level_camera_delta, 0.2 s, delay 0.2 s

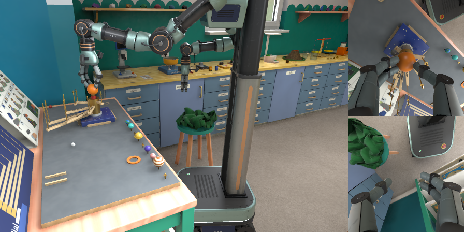R 70 431 1473, 0 100 3, -10 3 -99, 60, tips 0 -39 146, 12 38 146, -12 38 146. L -361 294 1051, 0 100 0, 88 1 -47, 29, tips 0 24 145, 12 -22 146, -12 -23 146. Base. Camera 477, 0 39 92, 100 -1 0

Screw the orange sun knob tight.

R499500500500500500501t500500500i500501500m500501500 L499502499500613500485t500496499i500504499m500503500 B500500500
